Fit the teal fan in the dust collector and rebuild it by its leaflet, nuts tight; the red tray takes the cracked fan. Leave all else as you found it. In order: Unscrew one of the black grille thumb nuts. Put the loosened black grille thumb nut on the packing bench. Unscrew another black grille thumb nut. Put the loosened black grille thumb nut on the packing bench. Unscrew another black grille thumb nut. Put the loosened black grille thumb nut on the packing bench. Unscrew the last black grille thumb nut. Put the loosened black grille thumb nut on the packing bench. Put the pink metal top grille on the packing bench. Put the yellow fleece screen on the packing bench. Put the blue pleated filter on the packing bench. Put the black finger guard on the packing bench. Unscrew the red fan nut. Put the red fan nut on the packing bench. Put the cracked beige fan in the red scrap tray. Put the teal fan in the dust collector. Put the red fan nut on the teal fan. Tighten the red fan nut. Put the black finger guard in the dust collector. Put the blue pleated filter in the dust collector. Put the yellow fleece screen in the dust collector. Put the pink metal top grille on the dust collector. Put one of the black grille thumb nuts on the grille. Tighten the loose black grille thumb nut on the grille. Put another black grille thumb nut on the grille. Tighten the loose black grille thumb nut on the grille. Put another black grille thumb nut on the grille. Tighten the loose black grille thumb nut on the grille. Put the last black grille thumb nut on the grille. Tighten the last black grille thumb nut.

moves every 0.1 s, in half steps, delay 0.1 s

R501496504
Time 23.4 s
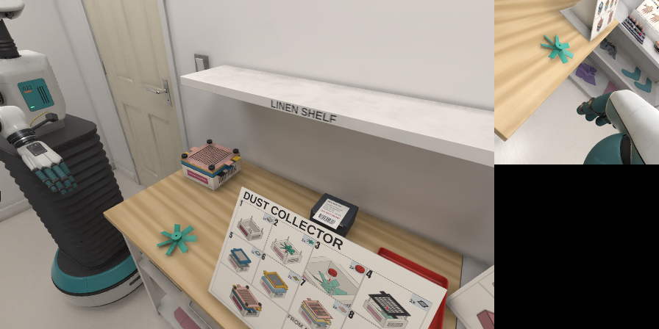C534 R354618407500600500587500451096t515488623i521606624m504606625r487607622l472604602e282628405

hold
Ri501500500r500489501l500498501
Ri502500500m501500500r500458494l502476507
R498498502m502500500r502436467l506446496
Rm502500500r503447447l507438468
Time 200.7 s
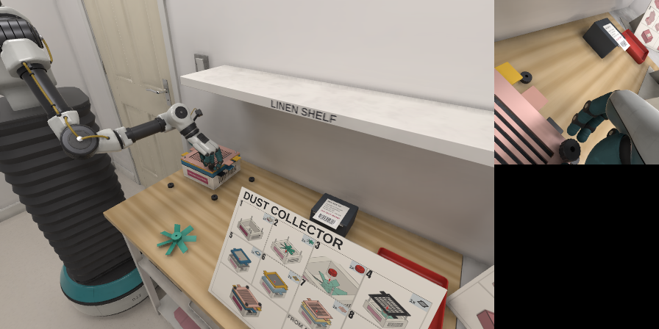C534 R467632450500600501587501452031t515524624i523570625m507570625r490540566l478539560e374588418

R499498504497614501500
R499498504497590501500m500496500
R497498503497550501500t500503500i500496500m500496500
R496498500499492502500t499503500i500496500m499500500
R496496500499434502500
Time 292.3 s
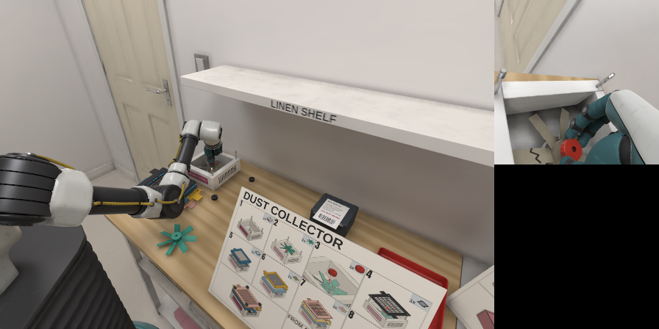C534 R462646476501600500475500597017t516531624i523563625m505563624r491541558l479540553e443615381

R500496500500430500500t500523491r499501499l500501499
R500496500500442500500t500515495i499491497m501494498
R499496498501464502500t500504499i500498499m500499499r500500501l500500501
R499496498500494500500t500499500i500502500m500502500r501499501l500499501
R499496498500528500500t500497500i499504500m499504500
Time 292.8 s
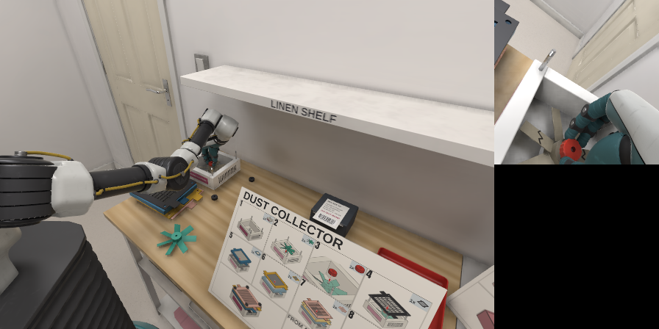C534 R463646476500600500427500568018t516530624i524563625m506563624r490542557l478541552e445599391

R497496497500552500500t499495500i499506500m500506500
R498496494500562500500t499495500i500506500m500505501r500499504l501499503
R497496497500574500500t499496500m501503501r499499504l501499504
R495496498500588500500t499498500i500501500r499499504l500499503
R493496499502600499500l500500502
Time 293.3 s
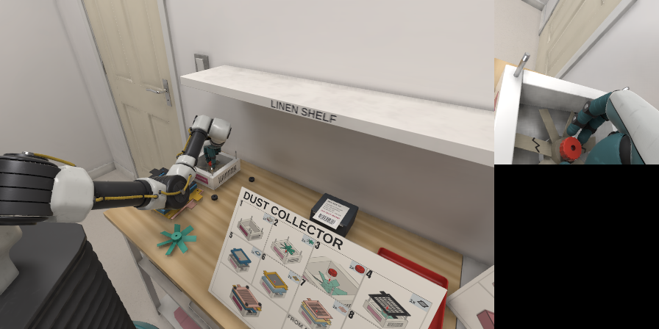C534 R463646476500600500462500592031t516524624i524570626m505570625r491540561l479540555e444613382

R495496498502608499500i500499500r500500502l500500502
R496496500499610498500r500500502
R496496500499612498500r500500502l500500502
R496496500499614498500r500500502l500500502
R496498500499614498500
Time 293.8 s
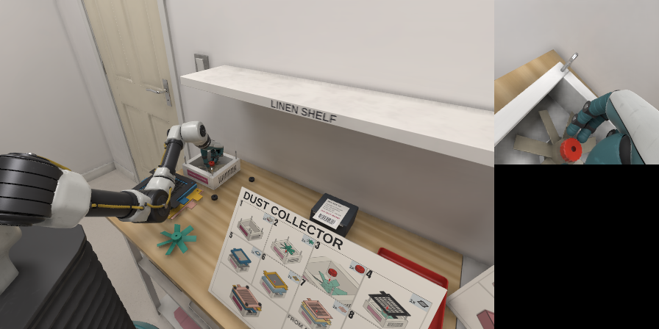C534 R462646476499600500552500585032t515523624i524570626m506570625r490540564l478539558e429621381

R496496502499608498500t500504500i500495500m500495500r500501502
R498494501499596498500
R497494499499586498500i500494500m500495500
R497494497499560498500t500503501i500496500m501500500
R497494497499528498500t500503501i500499500m500500499
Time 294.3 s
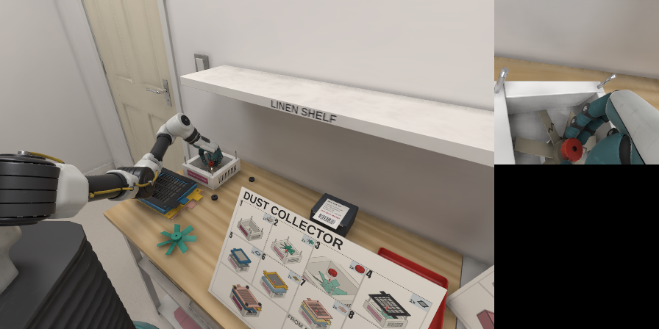C534 R462646477499600501599501512024t515527624i524565626m506566626r490540566l478539559e418608395

R497496497497486499500t500504500m500500499
R498496494498450501500t500503499i499496499m500496499
R498496494500426500500t500510497i499491498m500492498r500500498l501500498
R498496496500410500500t501516495i498488497m499489497r500500497
R498496496500398500500t501518493i498487496m499490496l501500497
